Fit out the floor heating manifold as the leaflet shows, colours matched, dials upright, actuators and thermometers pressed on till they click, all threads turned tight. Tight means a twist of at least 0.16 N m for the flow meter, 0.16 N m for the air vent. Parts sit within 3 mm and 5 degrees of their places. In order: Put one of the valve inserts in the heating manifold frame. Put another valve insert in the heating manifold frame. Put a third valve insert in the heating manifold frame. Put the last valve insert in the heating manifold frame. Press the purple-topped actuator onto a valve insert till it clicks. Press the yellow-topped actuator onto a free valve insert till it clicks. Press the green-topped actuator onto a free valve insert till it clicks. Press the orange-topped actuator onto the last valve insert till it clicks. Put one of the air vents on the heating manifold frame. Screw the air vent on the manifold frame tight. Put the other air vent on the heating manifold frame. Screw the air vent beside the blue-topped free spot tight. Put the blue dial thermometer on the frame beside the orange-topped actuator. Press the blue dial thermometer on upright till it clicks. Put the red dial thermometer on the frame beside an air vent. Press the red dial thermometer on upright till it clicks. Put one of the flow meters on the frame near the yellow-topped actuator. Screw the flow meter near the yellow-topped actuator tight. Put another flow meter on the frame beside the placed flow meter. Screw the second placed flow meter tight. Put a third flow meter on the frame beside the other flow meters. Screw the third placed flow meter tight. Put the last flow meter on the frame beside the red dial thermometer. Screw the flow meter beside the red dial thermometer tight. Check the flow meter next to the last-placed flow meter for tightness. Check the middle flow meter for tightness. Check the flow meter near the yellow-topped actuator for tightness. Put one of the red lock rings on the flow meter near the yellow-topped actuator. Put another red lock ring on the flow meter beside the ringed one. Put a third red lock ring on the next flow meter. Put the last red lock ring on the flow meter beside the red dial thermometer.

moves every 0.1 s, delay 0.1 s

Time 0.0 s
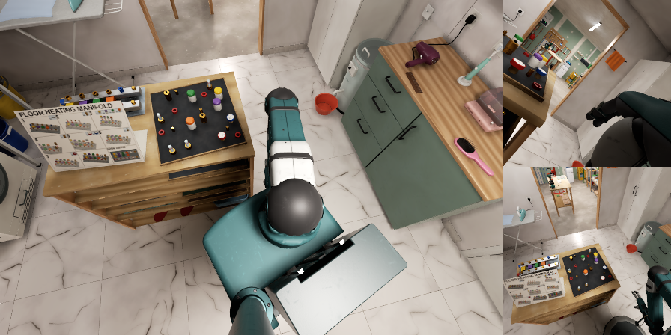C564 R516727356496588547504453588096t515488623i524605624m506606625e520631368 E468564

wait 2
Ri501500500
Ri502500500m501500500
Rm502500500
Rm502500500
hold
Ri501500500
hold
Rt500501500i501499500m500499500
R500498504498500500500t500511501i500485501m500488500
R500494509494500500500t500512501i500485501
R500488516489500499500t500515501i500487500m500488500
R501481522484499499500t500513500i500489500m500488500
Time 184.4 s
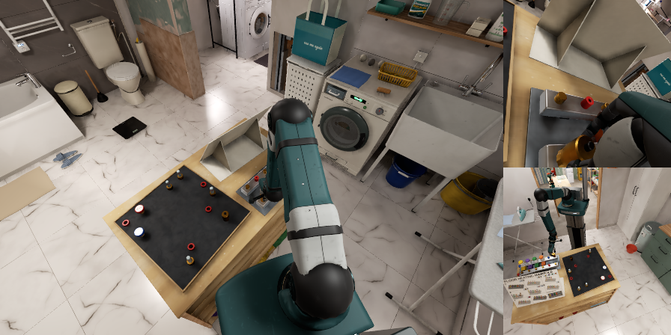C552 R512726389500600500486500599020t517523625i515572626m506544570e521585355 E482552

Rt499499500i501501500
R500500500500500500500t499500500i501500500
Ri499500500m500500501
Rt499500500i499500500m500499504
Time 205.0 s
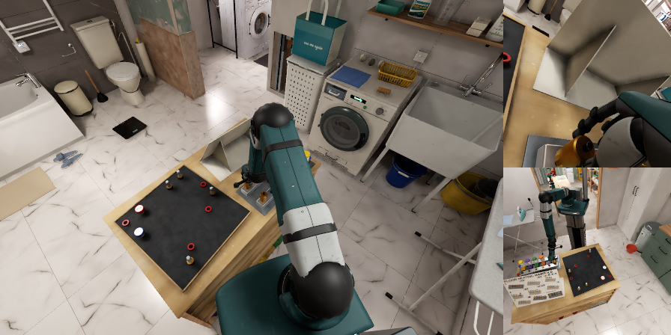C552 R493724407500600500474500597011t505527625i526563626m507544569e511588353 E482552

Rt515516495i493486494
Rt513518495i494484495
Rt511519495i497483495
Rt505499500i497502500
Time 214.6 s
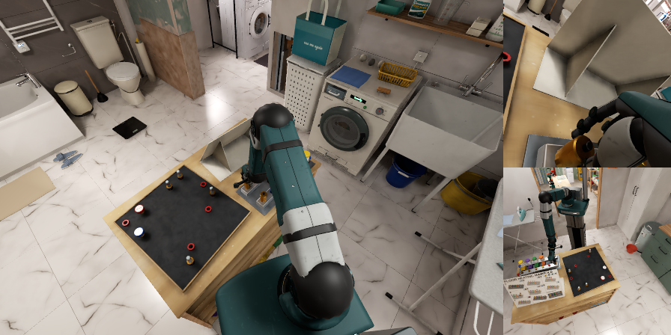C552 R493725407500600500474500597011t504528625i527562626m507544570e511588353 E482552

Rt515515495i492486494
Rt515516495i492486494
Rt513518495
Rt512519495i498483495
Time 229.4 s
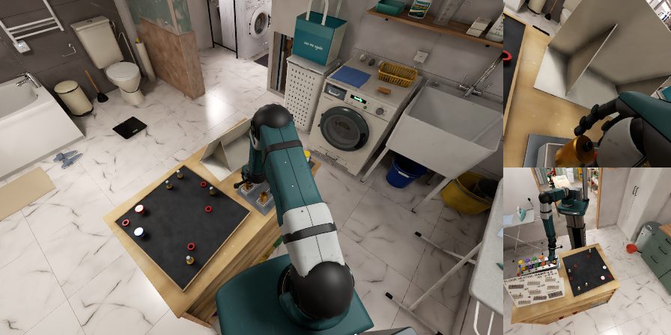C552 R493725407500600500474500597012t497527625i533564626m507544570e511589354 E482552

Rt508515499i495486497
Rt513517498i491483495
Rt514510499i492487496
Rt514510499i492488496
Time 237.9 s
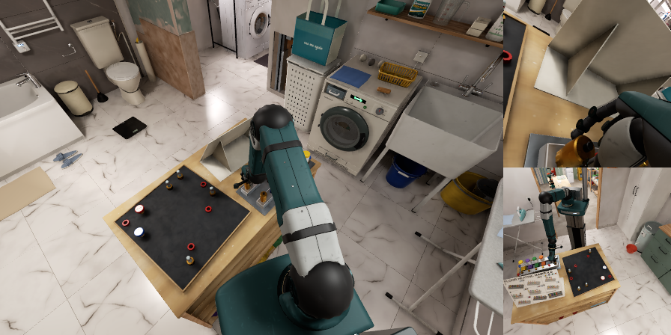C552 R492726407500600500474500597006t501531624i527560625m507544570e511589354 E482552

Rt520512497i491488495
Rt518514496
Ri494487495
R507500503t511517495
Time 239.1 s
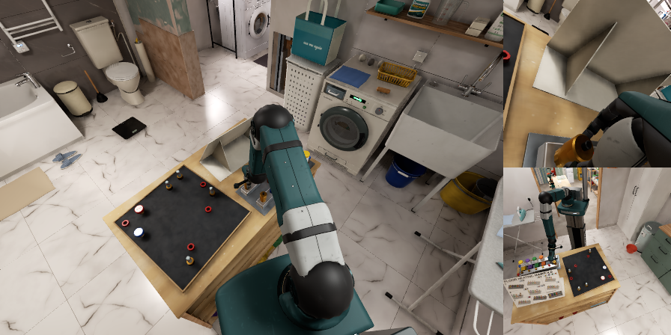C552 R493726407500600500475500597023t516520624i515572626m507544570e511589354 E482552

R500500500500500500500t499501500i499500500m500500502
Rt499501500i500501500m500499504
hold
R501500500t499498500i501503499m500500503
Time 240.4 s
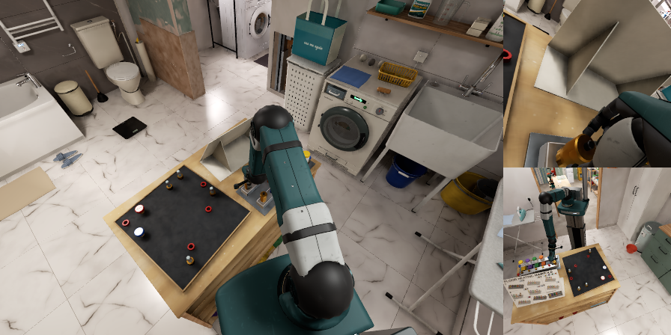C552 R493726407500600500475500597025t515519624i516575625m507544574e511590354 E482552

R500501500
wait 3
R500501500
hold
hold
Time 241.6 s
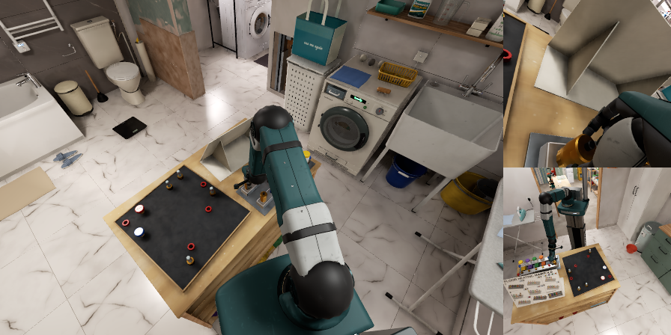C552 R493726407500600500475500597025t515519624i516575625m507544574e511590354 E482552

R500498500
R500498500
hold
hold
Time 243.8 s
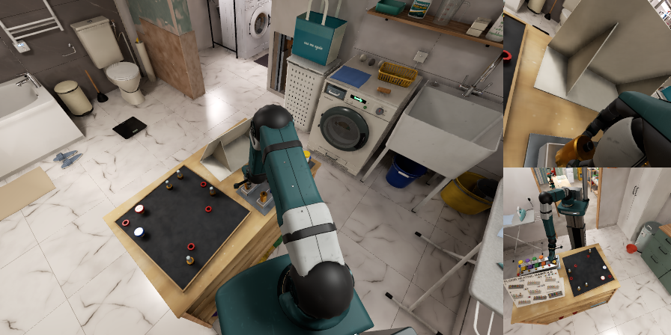C552 R493726407500600500475500597016t515524624i515567625m507544567e511589354 E482552

Rm500500497
hold
Rm500500497
hold
Rt502518495i503481494m500501498
Rt503527491i504473490
Rt503528491
R501499500499505503500i504472489
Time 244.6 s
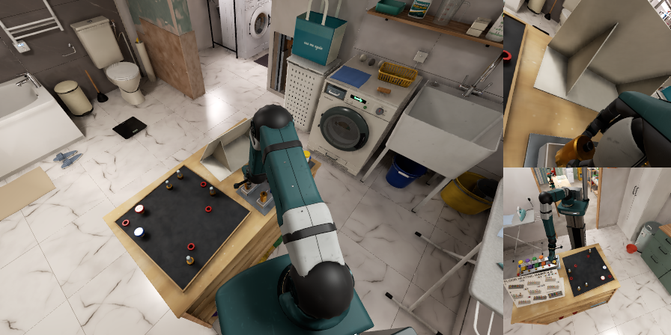C552 R493726407500600500475500597016t515525624i515566625m507545563e511589354 E482552

R502499500499509506500
R503499500499512508500
R503499500499512508500
R503500500499512508500
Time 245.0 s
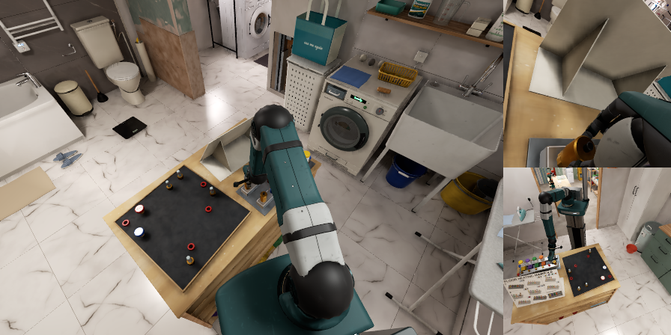C552 R493726407491600499487500599016t512525624i516566625m507545563e512589354 E482552

R504500500500511508500
R504500499500511508500t509528491
R504500499500510508500
R503500499501507505500
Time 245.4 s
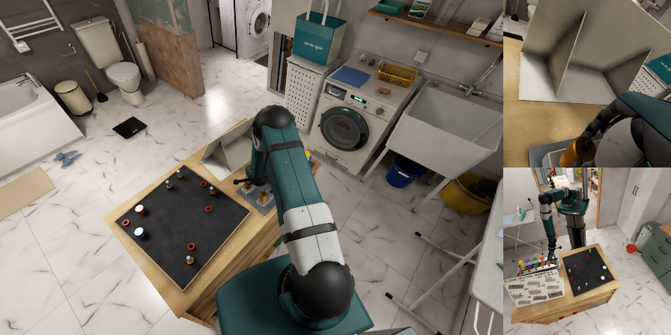C552 R493726407479598501504500600015t510525624i516566625m507545563e513590354 E482552

hold
R502500500500501501500
Rt511528491
hold
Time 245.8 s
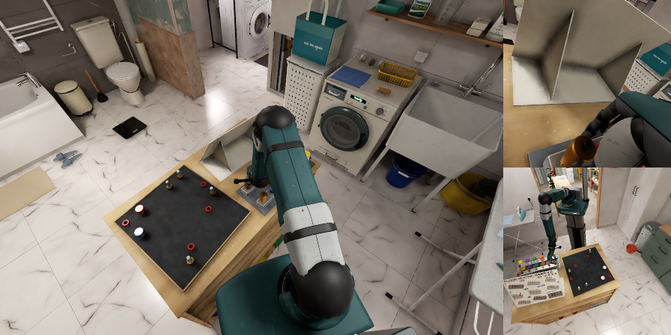C552 R493726407477597501506500600015t510525624i516566625m507545563e513590355 E482552

Rt509521494i502479493
Rt503507499i500493499
Rt500499500i500501500
Rt500497500i501503500
R501500500t500495500i501504500
Rt502486500i500514500m500499505
Rt504488500m500500506
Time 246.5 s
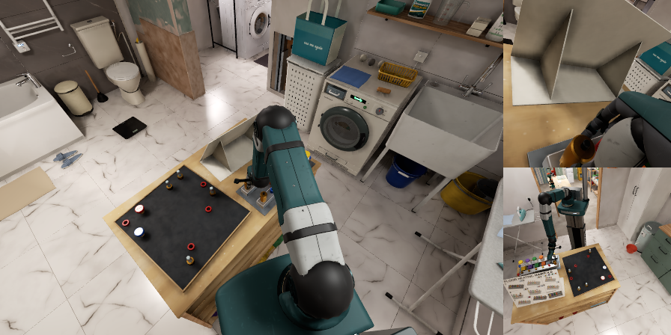C552 R493726407477597502506500600024t511519624i517572626m507545564e513590355 E482552

Rt504493500i499509499m500500506
Rm499500506
Ri499500500
R500497500m500499504
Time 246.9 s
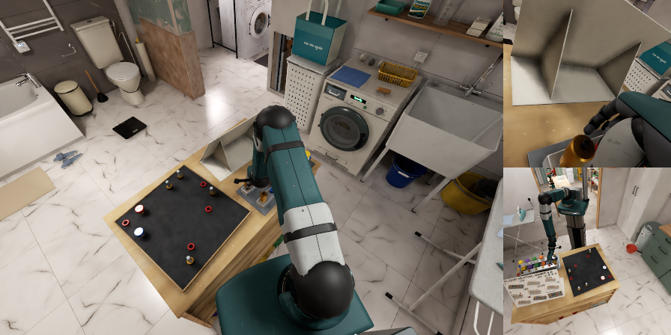C552 R493726407477597502506500600036t514512624i516581625m506544572e513590355 E482552

R500486500
R498474499
R489472494500497500500
R477479488500494499500
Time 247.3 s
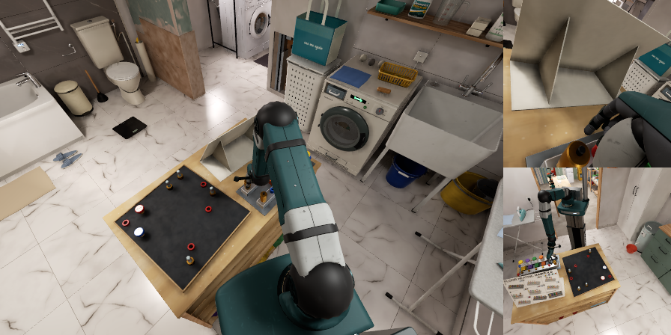C552 R493719407477597502506500600035t514512624i515581625m507544574e512583352 E482552

R462490482500490499500
R451497478500487499500
R446502476500486498500
R445505474500485498500
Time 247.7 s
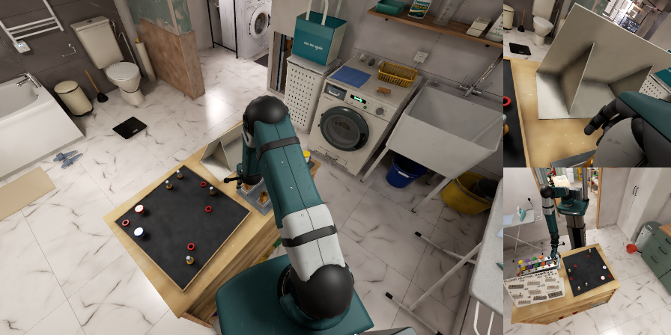C552 R475715398479598498488499599035t514512624i515581625m507544574e502580347 E482552

R445507474500484497500
R444508474500483497500
R445508474501483497500
R445507473501482497500
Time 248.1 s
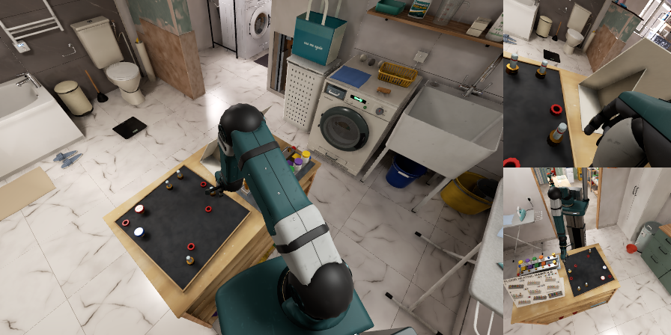C552 R456718388484598494468500595035t514512624i515581625m507544574e489583342 E482552

R445507473502482496500
R445507473502482496500
R444507473502483497500
R445507473502483497500
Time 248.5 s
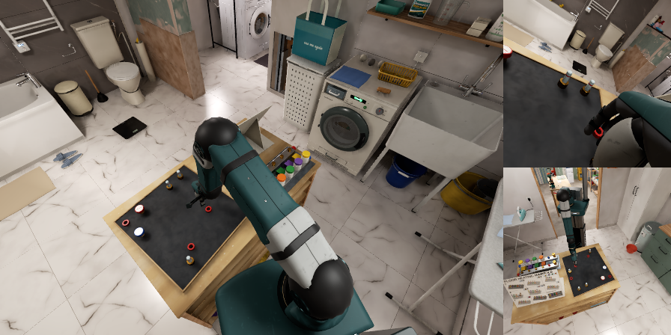C552 R431721376492599494443500582035t514512624i515581625m507544574e477587334 E482552

R446507473503483497500
R445507473503483497500
R445507473503484498500
R446508472502485498500
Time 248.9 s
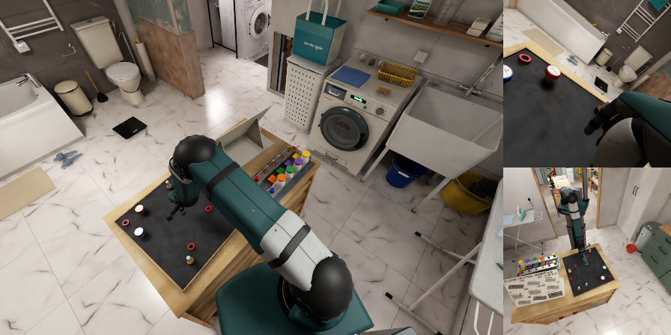C552 R412724367497600496427500568035t514512624i515581625m507544574e467594326 E482552

R446508472502487499500
R447508473502488499500
R448508474502488499500
R449509475502490500500
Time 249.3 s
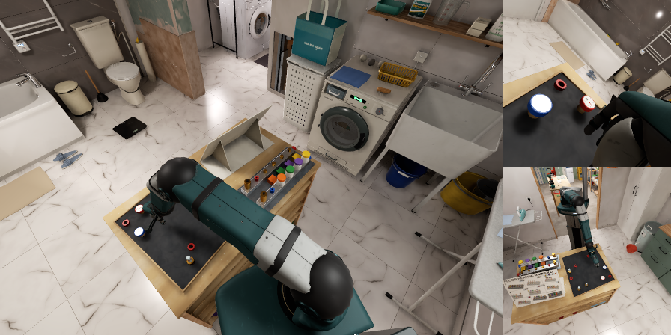C552 R391728356500600499415501553035t514512624i515581625m507544574e459603318 E482552

R458511479501492500500
R470511484500495500500
R485506491500498501500
R495502496
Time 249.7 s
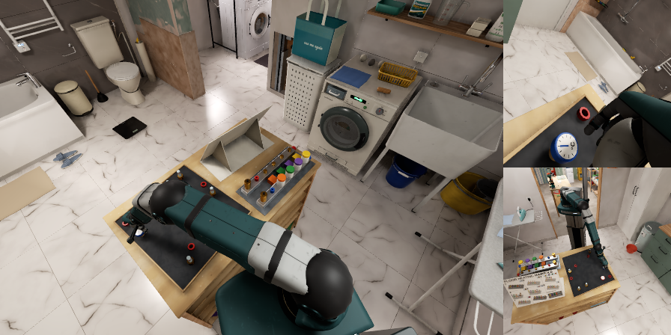C552 R376732348501600500410501544035t514512624i515581625m507544574e455613313 E482552

hold
R500500500
R500501500
R500507501
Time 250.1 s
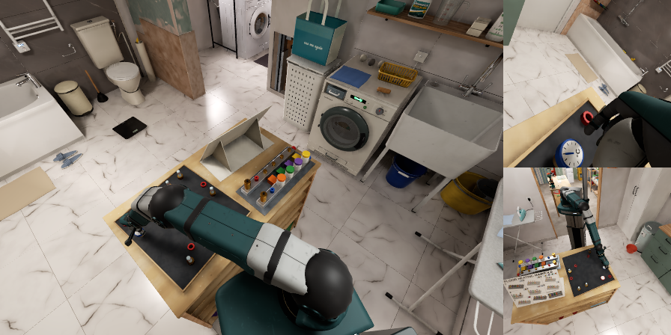C552 R375732348500600500410500544035t514512624i515581625m507544574e455613313 E482552

R500513501
R500516501
R500515500
R500509500
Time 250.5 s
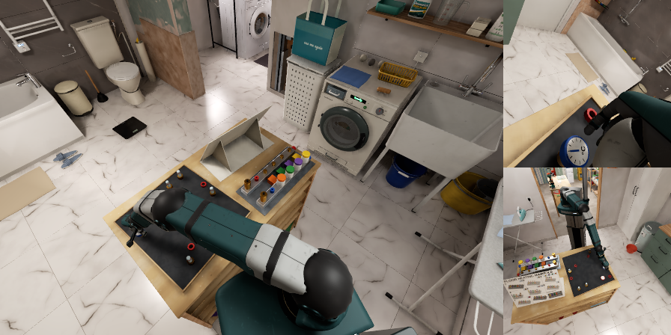C552 R375737348500600500410500544035t514512624i515581625m507544574e455619313 E482552

R500503500
hold
hold
Rt501505501i500495500
hold
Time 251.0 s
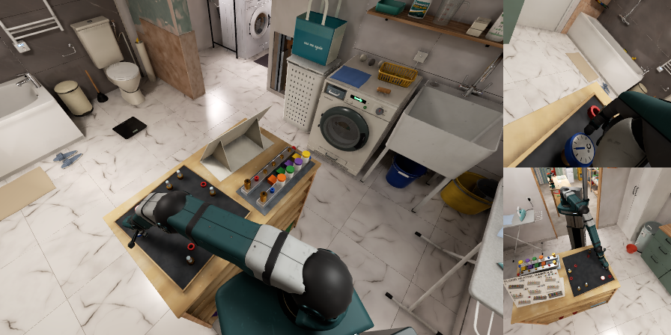C552 R375739348500600500410500544035t514512624i515581625m507544574e455620313 E482552

Ri500495500
Rt500504500i500495500
Rt500504500i500495500
Rt500504500i500495500
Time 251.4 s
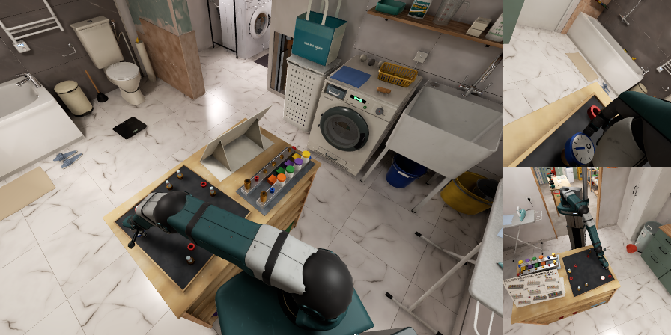C552 R375739348500600500410500544025t515518625i515574626m507544574e455620313 E482552

Rt500505500i500494500
Rt500502500i500499500
Rt500506499i501494499
Rt501512497i502488497m500500497
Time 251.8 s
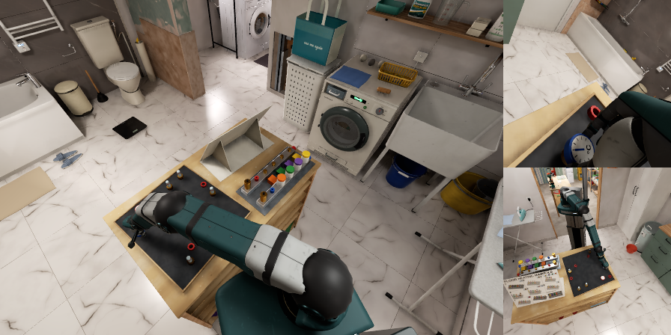C552 R375739348500600500410500544023t515520625i515572626m507544574e455620313 E482552

R500498500t501516496i502483496
R500486500m500500497
R502473501t501516497i502483496m500500497
R513465504500502500500m500500497
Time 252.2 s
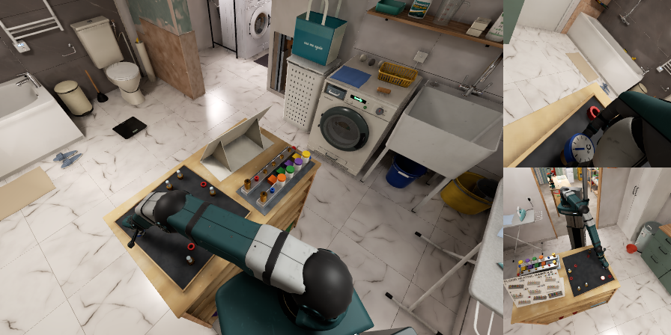C552 R375735348500600500410500544020t516522624i515571625m507544571e455615313 E482552

R526466508500503500500m500500497
R539473513500505500500
R547481517500507499500m500500497
R552488519499508499500
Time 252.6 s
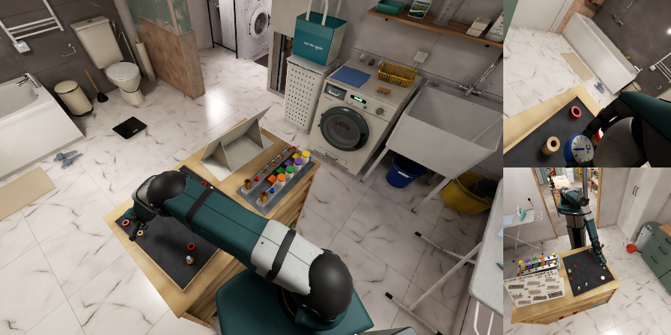C552 R387723352499600500413499549020t516521624i516570625m507544568e459597317 E482552

R553492519500508499500
R554495519500508499500i501484496m500500497
R554495519500509500500
R555496520500509500500
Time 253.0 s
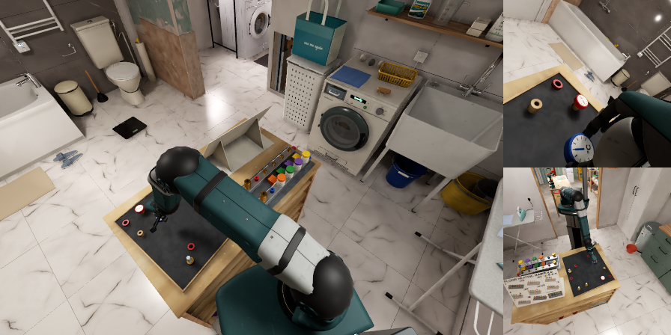C552 R408720359500600500419499558020t516521624i515570625m507544564e467588323 E482552

R555496520500509499500m500501499
R554497520500510499500
R554496520500511500500
R554496519500511499500
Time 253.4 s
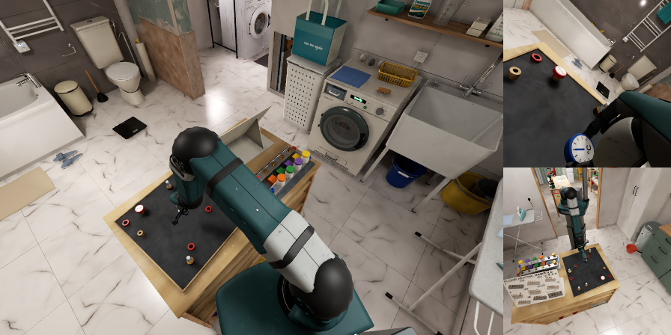C552 R429718367499600500428499569021t516521625i515570625m507545563e476582331 E482552

R554496520500511499500
R555496519500511499500
R555496520500512500500
R555496520500512500500
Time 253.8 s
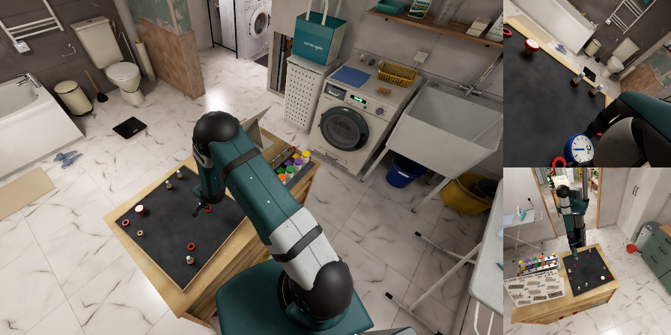C552 R451716375500600500440500580021t516521625i515570625m507545563e487578337 E482552

R555496519500512499500
R555496519500513499500
R555496519500513500500
R555496519500513500500
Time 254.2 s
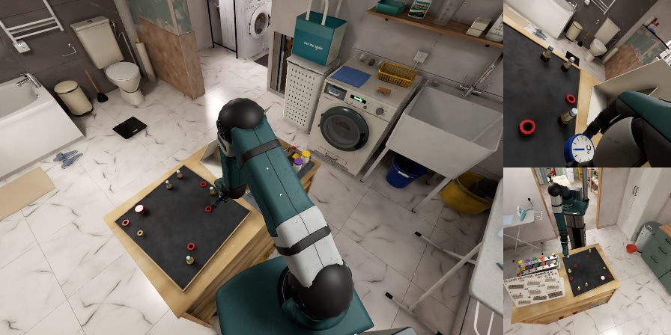C552 R472715383499600500455500589021t516521625i515570625m507545563e499576343 E482552

R555496520500513499500
R556496520500513499500
R556496519500513500500
R556498518500513500500
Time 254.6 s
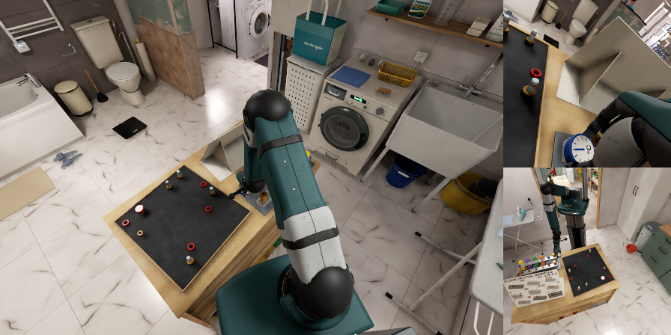C552 R494713391500600500472500596021t516521625i515570625m507545563e512574347 E482552

R555501518500513500500
R554506518500512499500t500516496
R551512517500511499500
R538518512500508500500
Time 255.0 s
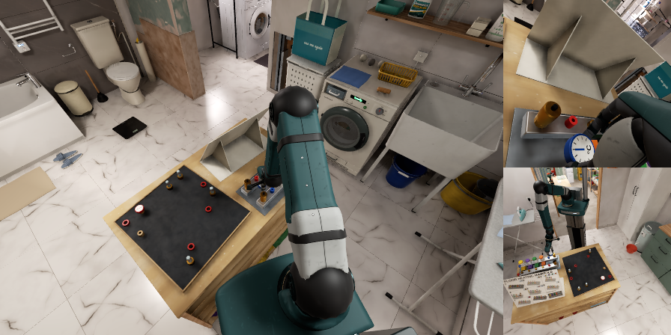C552 R515714398500600500490500599021t515521624i515570625m507545563e525577351 E482552

R524520507501505500500
R511514503
hold
R501500500500500500500
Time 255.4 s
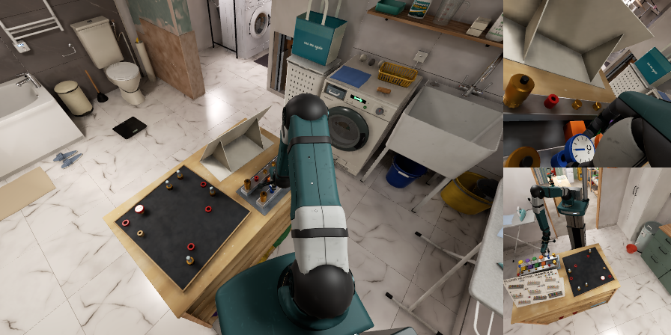C552 R523721401500600500496500600021t515521624i515570625m507545563e529582354 E482552

hold
hold
hold
R500501501
R499503502
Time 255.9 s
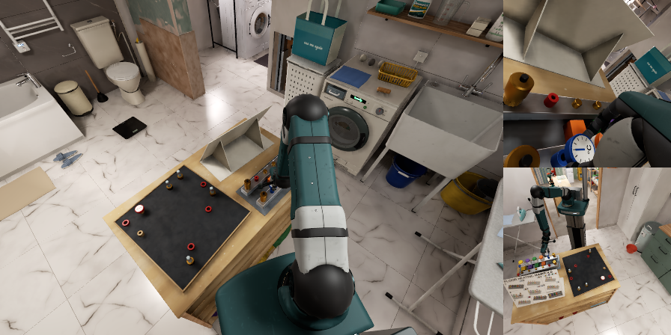C552 R523721401500600500497500600021t515521624i515570625m507545563e529582354 E482552

R499505501
R500506500
R500506500
R500506500
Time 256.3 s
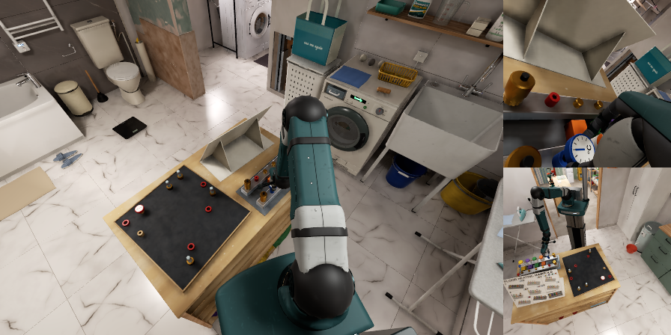C552 R523723402500600500496500600021t515521624i515570625m507545563e529584355 E482552

R500506500
R500506500
R500505500
R500505500
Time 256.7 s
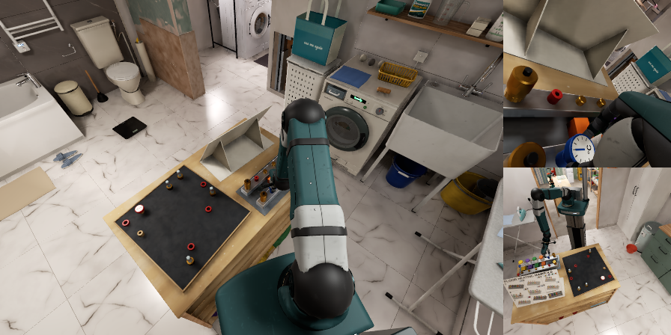C552 R523726402500600500496500600021t515521624i515570625m507545563e529587356 E482552

R500506500
R500506501
R500506501
R500505500
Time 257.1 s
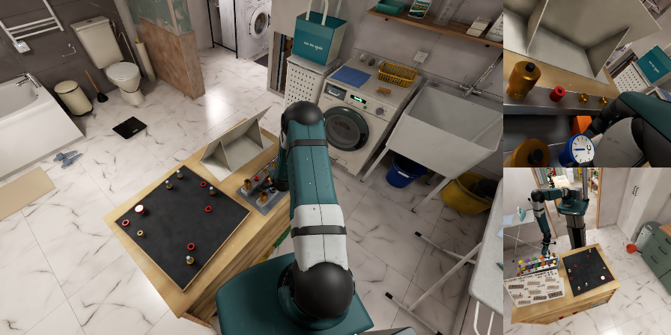C552 R523728402500600500496500600021t515521624i515570625m507545563e529589357 E482552

R500504500
hold
hold
Rt500505499i500495499m500500501
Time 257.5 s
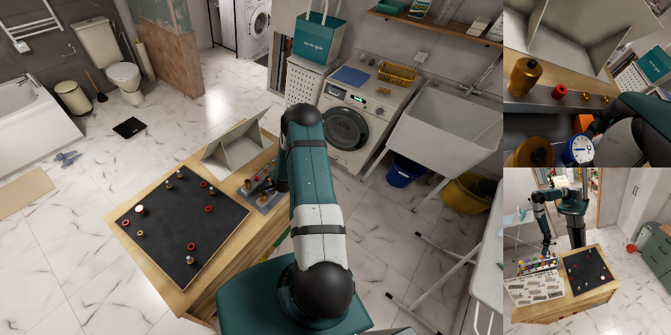C552 R523729402500600500496500600021t515521624i514570625m507545563e529590357 E482552

Rt500498500i500502500m500500502
Rt500496500i500505500m500500503
Rt500496500
Rm500500502
Rm500500502
hold
